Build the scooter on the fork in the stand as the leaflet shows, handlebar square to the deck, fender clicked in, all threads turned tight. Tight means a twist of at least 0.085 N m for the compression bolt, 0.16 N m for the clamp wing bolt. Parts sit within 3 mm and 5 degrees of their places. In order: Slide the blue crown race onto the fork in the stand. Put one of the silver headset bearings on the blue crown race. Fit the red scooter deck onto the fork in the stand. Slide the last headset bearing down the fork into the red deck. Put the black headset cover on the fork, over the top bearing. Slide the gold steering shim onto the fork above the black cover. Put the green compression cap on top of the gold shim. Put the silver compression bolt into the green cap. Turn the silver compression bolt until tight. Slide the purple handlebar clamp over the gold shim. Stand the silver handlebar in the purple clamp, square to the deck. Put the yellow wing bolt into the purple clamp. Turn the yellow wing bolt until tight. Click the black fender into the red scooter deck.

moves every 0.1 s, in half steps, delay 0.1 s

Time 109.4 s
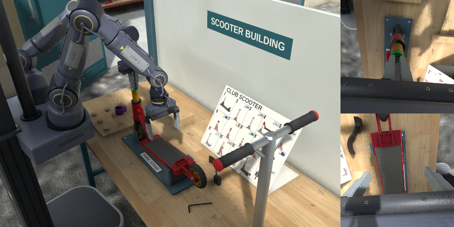C533 R490697515506599490416500445110e435579512 L457679578501600498588500547009e396608629

L496500504501606499500
L497500503501604499500e510524512
L497500503501604499500
L497500503501602499500
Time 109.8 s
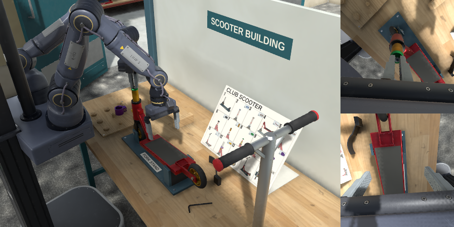C533 R490696515506599490416500445110e435578512 L456679578500600499596499472009e398612631

L497500503501604499500
L497500503501604499500e507522507
L497500503501604499500
L497500503501604499500
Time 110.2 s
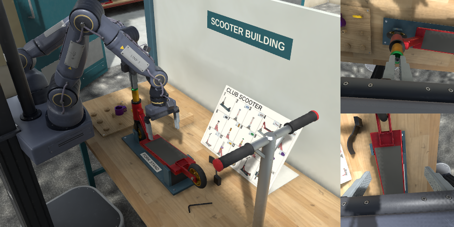C533 R490697515506599490416500445110e435578512 L456679578500600499550499413009e399616633

L497500503501604499500e507520507
L497500503501602499500
L497500503501598499500
L497500503501560499500
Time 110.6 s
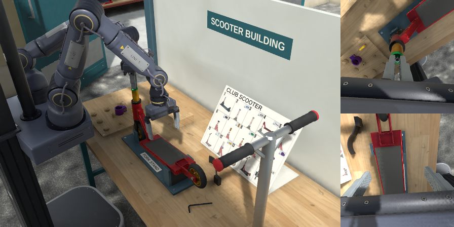C533 R490696515506599490416500445110e436578512 L456679579500600499475499403009e400620634

L499500501501522499500
hold
hold
L499500501500498500511
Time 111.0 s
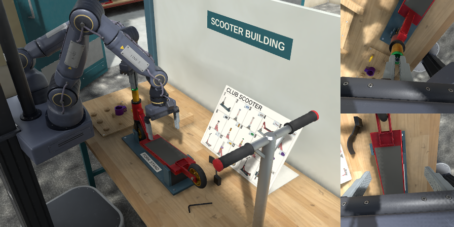C533 R490696515506599490416500445110e436578512 L456679579500600500449500414009e401621634

hold
hold
hold
L496500499500492500500
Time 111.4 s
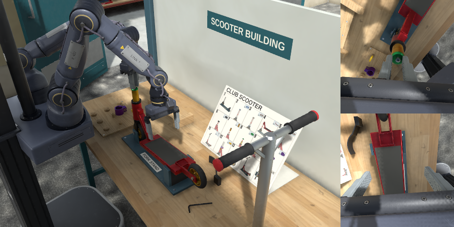C533 R490697515506599490416500445110e436578512 L457679579500600499450500413020e401621634

L496498499500458500500e500498497
L496498499500418500500
L497498500500400500500
L497498500500396500500e497488494
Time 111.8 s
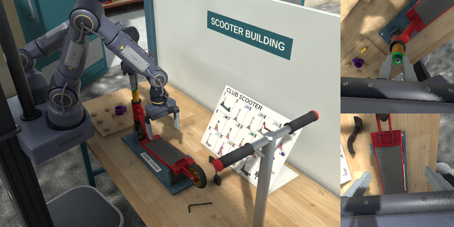C533 R490697515506599490416500445110e435578512 L457679579500600500488500401020e400620634

L497498500500398500500
L497498500500398500500
L497498500500396500500
L497498500500396500500e496486493
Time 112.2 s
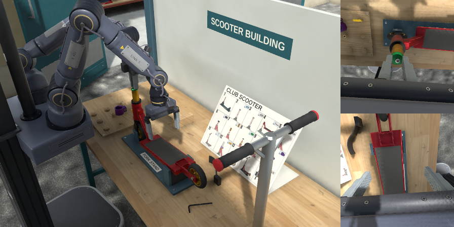C533 R490696515506599490416500445110e435578512 L457679579500600500560500420020e399616633

L496498499499398501500
L497498500497396500500
L497498500500396500500
L496498502500396500500e494484489
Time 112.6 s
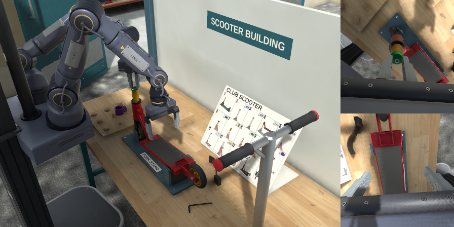C533 R490697515506599490416500445110e436578512 L457679579500600499599499484020e398612631

L497498500500394500500
L497498500500394500500
L497498500500396500500
L497498500499396501500e494484489
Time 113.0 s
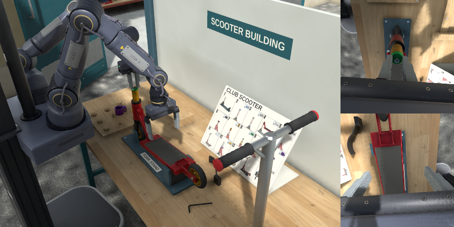C533 R490696515506599490416500445110e435579512 L457679579501600500582500558020e396608628

L497498500497398500500
L497498500500396500500
L496498499500396500500
L497498500500396500500e494486483
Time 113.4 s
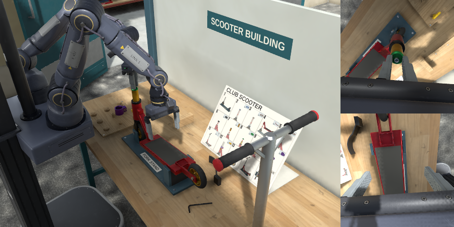C533 R490697515506599490416500445110e436578512 L457679579501600500519500598020e394604625

L497498500500398500500
L497498500499394501500
L497498500499396499500
L497500500499396499500
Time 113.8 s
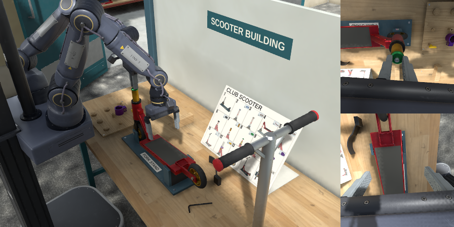C533 R490697515506599490416500445110e435578512 L457679579500600500445501584020e393600621

L496498502500398500500e495488482
L497498500499396501500
L497498500499396501500
L497498500500394500500
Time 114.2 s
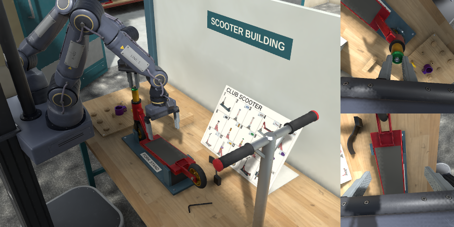C533 R490697515506599490416500445110e436578512 L457679579500600499403501522020e391596616

L497498500500398500500
L497498500500406500500
L497498500500438500500
hold
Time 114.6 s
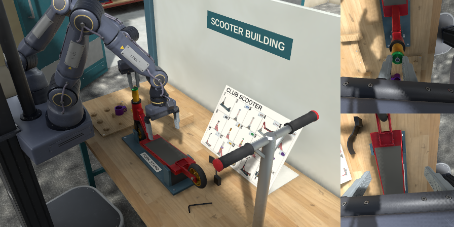C533 R490697515506599490416500445110e436578512 L457679579500600500411500454020e389593610

hold
L496500502500500500480
hold
hold
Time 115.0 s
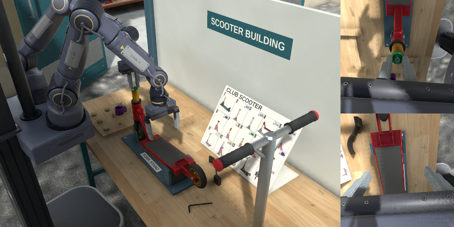C533 R490697515506599490416500445110e436578512 L456679579500600500414500449018e389593609

hold
L497498500500508497500e503504508
L497498500500544497500
L497498500500582500500
